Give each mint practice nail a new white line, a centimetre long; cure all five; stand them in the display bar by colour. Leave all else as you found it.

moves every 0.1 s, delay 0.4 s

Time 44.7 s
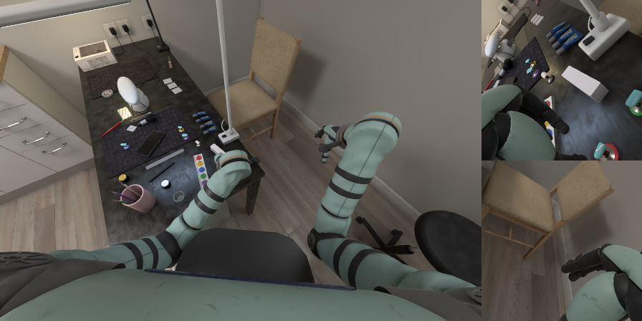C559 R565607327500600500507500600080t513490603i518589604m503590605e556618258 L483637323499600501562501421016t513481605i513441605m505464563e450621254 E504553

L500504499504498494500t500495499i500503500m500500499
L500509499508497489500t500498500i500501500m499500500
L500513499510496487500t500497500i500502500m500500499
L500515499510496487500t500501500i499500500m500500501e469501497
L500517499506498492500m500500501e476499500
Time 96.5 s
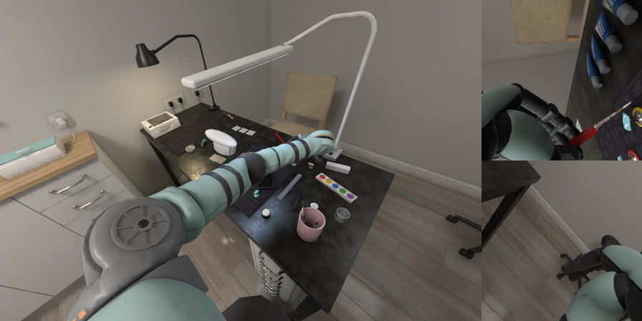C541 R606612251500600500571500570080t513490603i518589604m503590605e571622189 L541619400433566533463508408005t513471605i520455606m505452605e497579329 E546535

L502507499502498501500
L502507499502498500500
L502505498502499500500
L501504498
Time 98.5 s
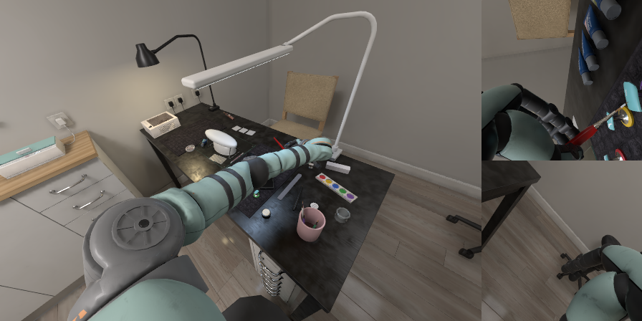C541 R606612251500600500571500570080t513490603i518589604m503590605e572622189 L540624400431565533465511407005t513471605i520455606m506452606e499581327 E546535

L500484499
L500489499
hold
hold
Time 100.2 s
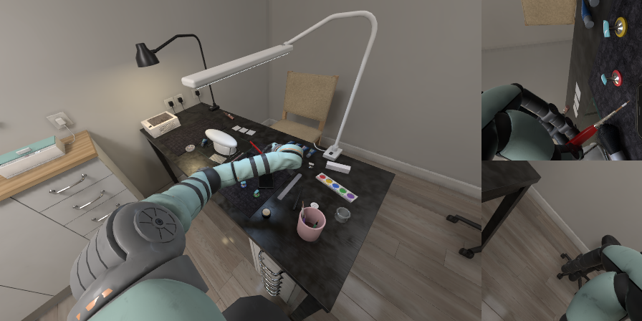C541 R606612251500600500571500570080t513490603i518589604m503590605e572622189 L510619390433565537464516408005t513471605i520454606m506452606e458593333 E546535

L450501508503500500500e460477496
L451500510e464474495
L452500514502500499500e470472495
L454500519502500499500
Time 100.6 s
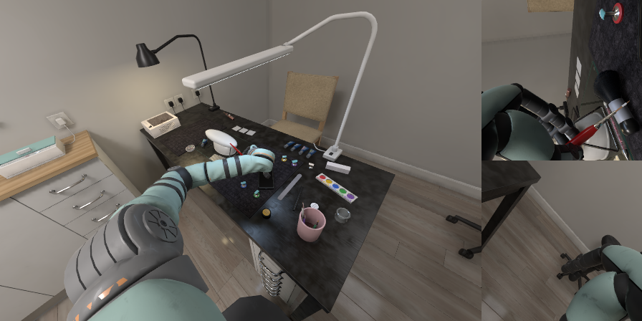C541 R607612251500600500571500570080t513490603i518589604m503590605e572622189 L487620394434564540464519409005t513471605i520454606m506452606e437588333 E546535

L457500525502500500500
L462500530502500500500
L469502529502500499500
L476505524502501499500
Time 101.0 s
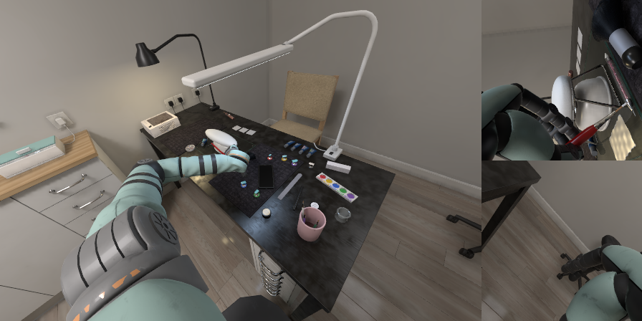C542 R607611251500600500571500570080t513490603i518589604m503590605e572622189 L465621399435563542463523410005t513471605i520454606m506452606e420576330 E546535

L486510514
L496513504
L502512499
L503509497
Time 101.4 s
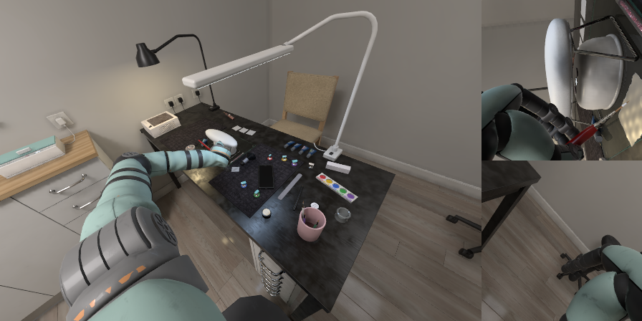C541 R607611251500600500571500570080t513490603i518589604m503590605e572622189 L449623412435562544464525410005t513471605i520454606m506452606e415569329 E546535

L502504498
hold
L501498500
L501498501
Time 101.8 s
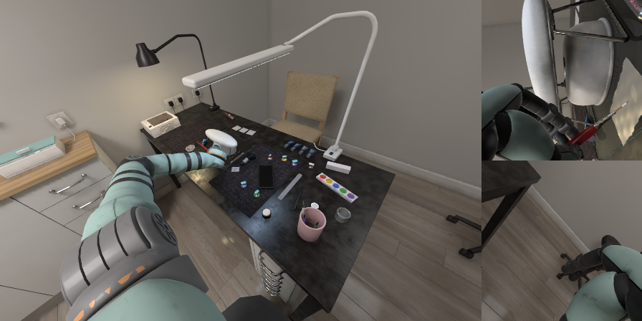C542 R607611251500600500571500570080t513490603i518589604m503590605e572622189 L445629416436562545463526411005t513471605i520454606m506452606e416572329 E546535

L500498502
L500498502t501490497i498507497
L501498499
L500497496e501497502
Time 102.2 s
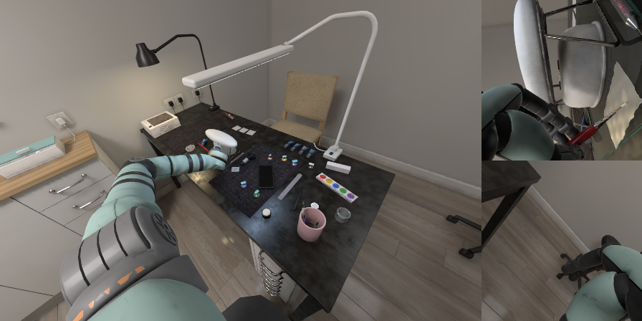C541 R607611251500600500571500570080t513490603i518589604m503590605e572622189 L446630416436562545463527411005t513471605i520454606m506452606e417574329 E546535

L499497495
hold
hold
L500498501
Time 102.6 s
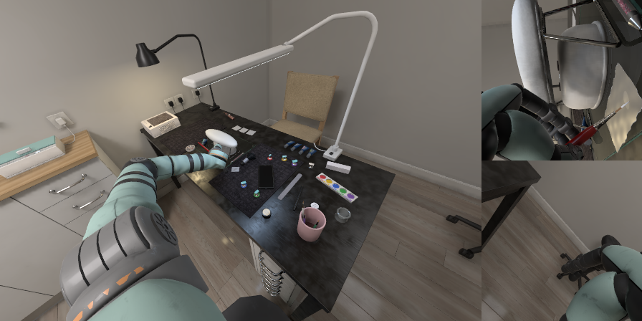C542 R607611251500600499571500570080t513490603i518589604m503590605e572622189 L446630417436562545463526411005t513471605i520455606m506452606e417574329 E546535

L501498502
L501498501
L500498499
L499497497
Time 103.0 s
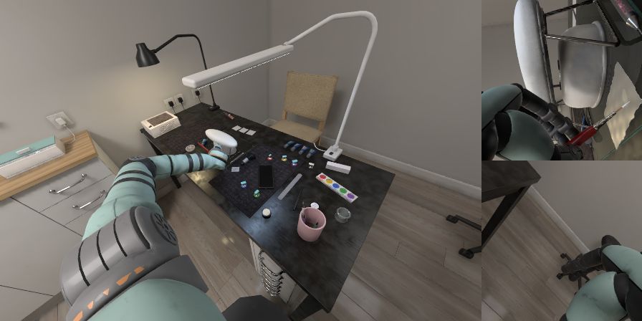C541 R607611251500600500571500570080t513490603i518589604m503590605e572622189 L446630416436562545463527411004t513471605i520455606m506452606e417573330 E546535

L498493497
L498488498
L502481496
L508477490
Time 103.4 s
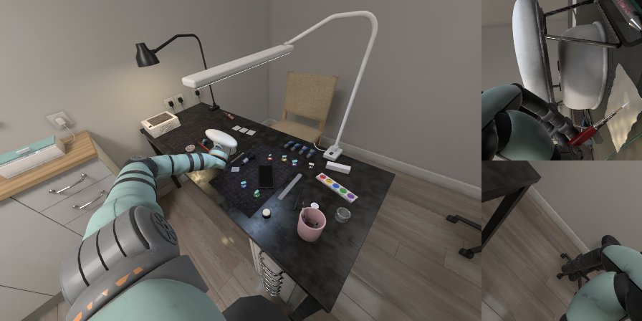C542 R607611251500600499571500570080t513490603i518589604m503590605e572622189 L446630416436562545463527411004t513471605i520455606m506452606e418573330 E546535

L518484478499499501500
L529492468498499501500
L537495467498500501500e509514502
L541496470498500501500e516520504
